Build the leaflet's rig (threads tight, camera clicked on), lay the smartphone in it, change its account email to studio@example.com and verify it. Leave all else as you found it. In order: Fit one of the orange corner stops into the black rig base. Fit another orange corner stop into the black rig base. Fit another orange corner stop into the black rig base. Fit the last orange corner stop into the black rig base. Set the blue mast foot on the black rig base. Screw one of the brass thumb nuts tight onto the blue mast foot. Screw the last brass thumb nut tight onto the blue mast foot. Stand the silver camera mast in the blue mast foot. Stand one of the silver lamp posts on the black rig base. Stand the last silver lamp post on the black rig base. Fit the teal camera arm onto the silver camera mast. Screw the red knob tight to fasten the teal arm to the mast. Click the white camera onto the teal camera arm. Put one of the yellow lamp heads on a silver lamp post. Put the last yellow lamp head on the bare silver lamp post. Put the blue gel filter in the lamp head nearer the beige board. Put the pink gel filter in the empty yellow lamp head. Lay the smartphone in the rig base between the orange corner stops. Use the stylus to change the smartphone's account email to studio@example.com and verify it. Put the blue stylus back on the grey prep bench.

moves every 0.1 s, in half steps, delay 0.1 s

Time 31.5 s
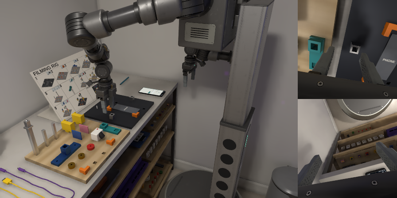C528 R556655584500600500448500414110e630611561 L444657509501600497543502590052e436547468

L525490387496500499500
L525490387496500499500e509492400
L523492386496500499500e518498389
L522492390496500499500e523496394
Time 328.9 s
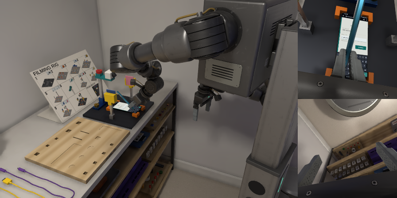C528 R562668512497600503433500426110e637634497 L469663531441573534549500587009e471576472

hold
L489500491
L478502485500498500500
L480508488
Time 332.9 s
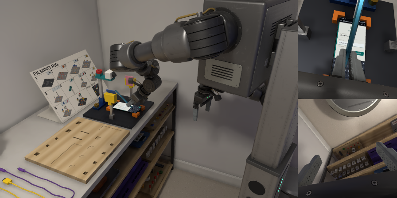C528 R562668512498600503433500426110e637634497 L468662534441573533548499587009e471575473

L538504519
L520512509
L504514501
L499502499
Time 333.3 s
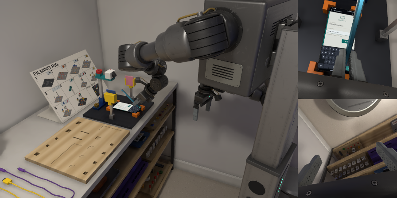C528 R562668513497600502433500426110e637634497 L475664538440573533548500588009e478578478

L497488497
L489486488
L479494478
L476500478
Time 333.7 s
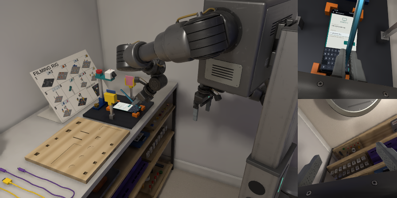C528 R562668513497600502433500426110e637634497 L473662536440573533548500587009e476577477

L482504484
L490510493
L499512499
L501502501
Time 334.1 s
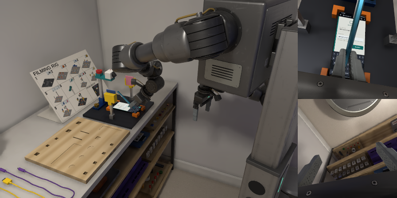C528 R562668512497600503432500426110e637634497 L470664533440573533548500588009e473577474

L501488504
L498486524
L495492544
L495500547
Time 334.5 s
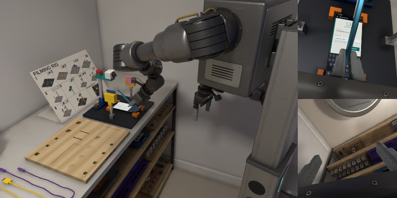C528 R562668512497600503433500426110e637634497 L470662537441573533548500587009e473576475

L498506535
L500510517
L500512503
L499500499
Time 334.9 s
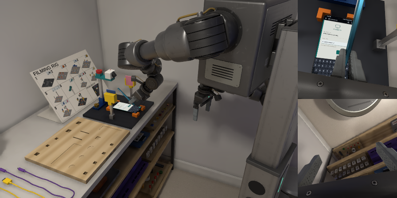C528 R562668513497600502433500426110e637634497 L469664543440573533548500588009e478576479

L501488499
L510486493
L519494488
L520502486
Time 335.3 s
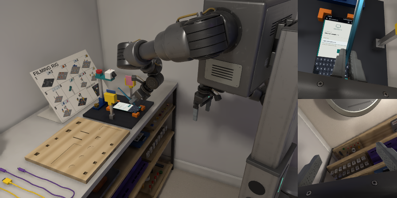C528 R562668512497600502433500426110e637634497 L471662542441573533549500587009e477575478

L514504489
L507510496
L501514499
L500502500
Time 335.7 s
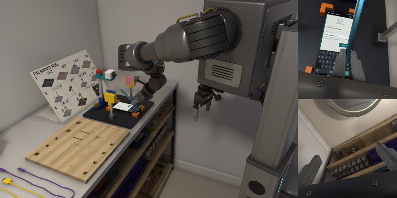C528 R562668512497600503433500426110e637634497 L473664540440573533548500587009e478577478

L503488500
L511484500
L520490500
L516496502
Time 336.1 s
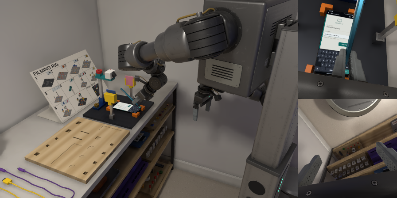C528 R562668512497600503433500426110e637634497 L475662540441573533549500587009e478577478

hold
hold
hold
hold
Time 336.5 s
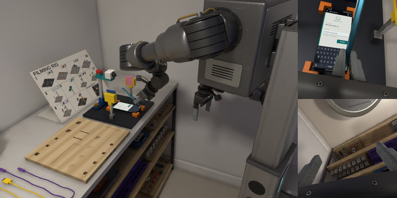C528 R562668512497600502433500426110e637634497 L476662540440573533548500587009e479578479

L500504500
L500508500
L501514499
L500514500
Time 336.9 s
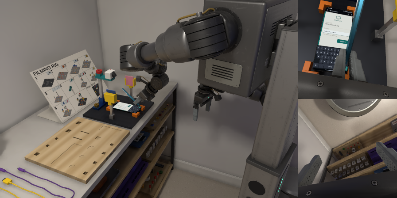C528 R562668512497600503433500426110e637634497 L476663540440573533548500588009e479578479

L500502500
L499486501
L494482514
L488486525
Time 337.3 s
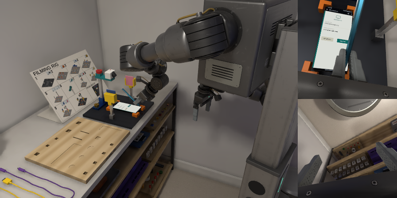C528 R562668512497600503433500426110e637634497 L476663541440573533549500587009e479578479

L487490529
L490492527
hold
L499498504
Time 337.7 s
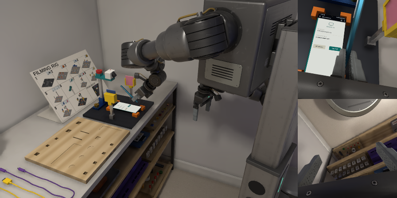C528 R562668512497600502433500426110e637634497 L473661546440573533548500588009e481576481

hold
hold
L475500494504500507500
L449502491507500513500
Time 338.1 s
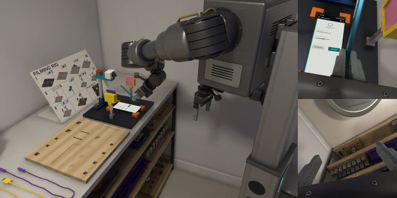C528 R562668512497600503433500426110e637634497 L473661546440573534548500587009e481576481

L444502490508500514500
L453502492507500513500
L475504494504500510500
L493508498
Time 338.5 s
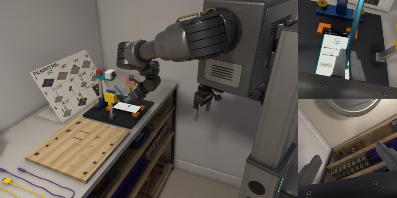C528 R562668512497600503433500426110e637634497 L462661544433565537548500588009e477575478

L501512501
L501514501
L501502499e501494504
L503486497500500497500
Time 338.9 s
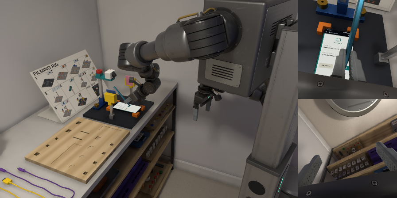C528 R562668512497600502432500426110e637634497 L462664545432564537548500588009e478577478

L520484498496500493500
L540490495493500487500
L547494494492500486500
L540496492493500487500
